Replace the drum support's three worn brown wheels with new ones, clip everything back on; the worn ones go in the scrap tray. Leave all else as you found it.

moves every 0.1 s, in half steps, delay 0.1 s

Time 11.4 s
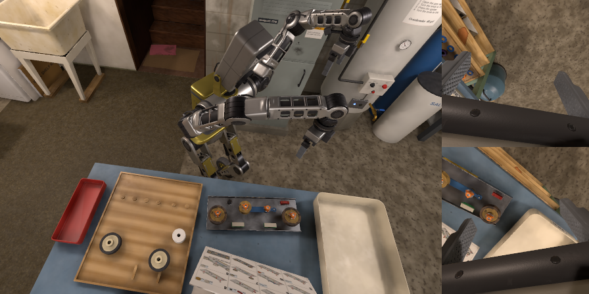C556 R592674369500600500571500570110e523637378 L631655462500600500571500571110e593634514

B501500498
B501500495
B500500492
B500500490
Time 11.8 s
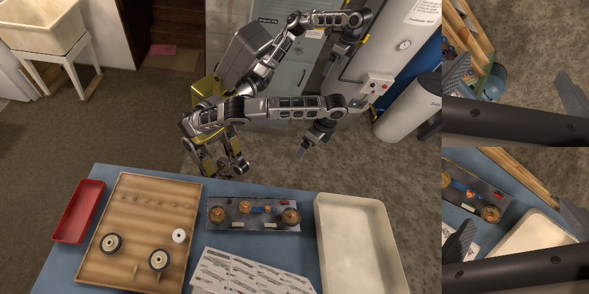C556 R592674368500600500572500570110e523637378 L631655461500600500572500570110e594634513

B500500489
B500500487
B500500485
B500500484
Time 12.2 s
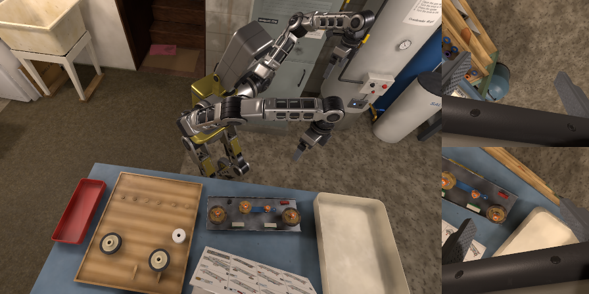C556 R588674365500600500574500567110e520637378 L631655456500600500574500567110e596634510

B500500484
B500500484
B500500484
B500500485
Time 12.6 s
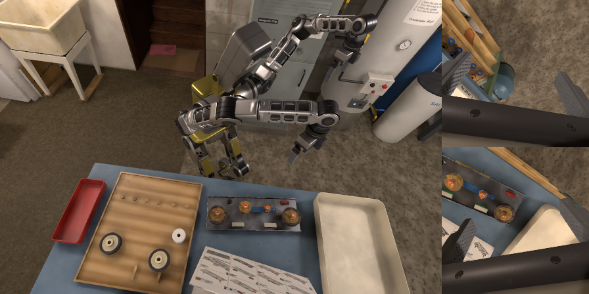C556 R584674362500600500578500563110e516637377 L631654450500600500577500563110e599634506

B500500486
B500500487
B500500489
B500500491
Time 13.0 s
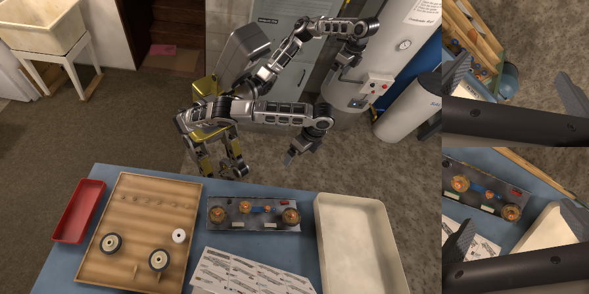C556 R580674358500600500580500560110e513637377 L631654445500600500580500560110e601634502

B500500494
B500500496
B500500497
B500500490
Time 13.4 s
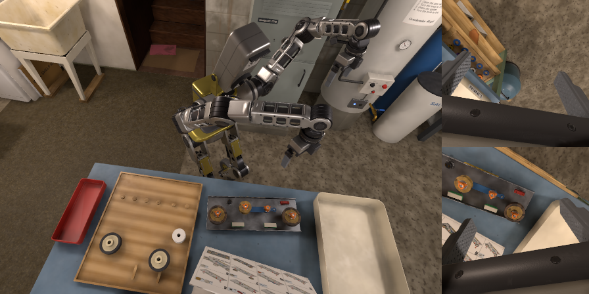C556 R578673357500600500581500558110e512637377 L631654443500600500581500558110e602634500

B500500475
L499500497 B500500459
R498500496 B500500446
L499500497 B500500437
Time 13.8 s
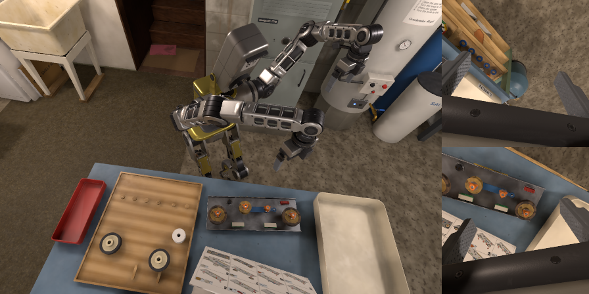C556 R569673351500600500586500550110e506637377 L630655432500600500586500551110e605634493

B500500434
B500500436
R499500502 B500500441
B500500451
